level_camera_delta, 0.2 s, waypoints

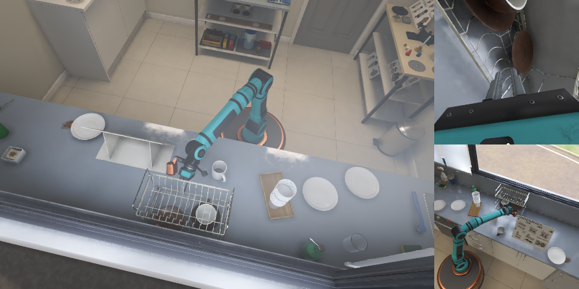R -100 1225 452, -28 65 -70, -24 -76 -61, 19. Base. Camera 1329, 5 86 51, 100 -6 0

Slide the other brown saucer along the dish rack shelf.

R484521460 B500500500
